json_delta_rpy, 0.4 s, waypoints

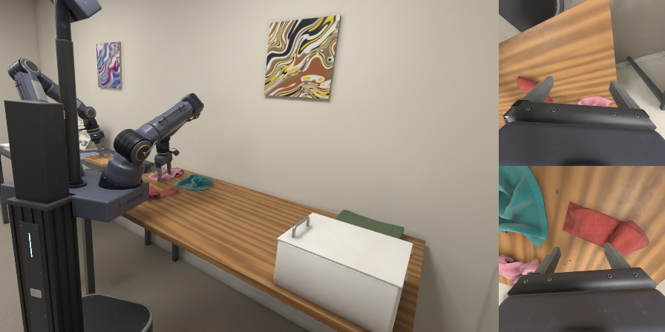R 480 -112 112, 14 0 -99, -99 5 -14, 85. L 424 255 209, 17 -20 -97, 74 67 -1, 110. Base. Camera -897 -864 550, 96 18 -23, 21 -98 8

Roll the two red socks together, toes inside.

{"right": {"position": {"x": -47.9, "y": 17.0, "z": -13.3}, "rotation": {"roll": -0.8, "pitch": -3.2, "yaw": -8.9}}, "left": {"position": {"x": 38.9, "y": -64.9, "z": -24.8}, "rotation": {"roll": -3.6, "pitch": -1.8, "yaw": -25.3}}, "base": {"forward": 0.0, "left": 0.2, "turn_left": 0.0}}
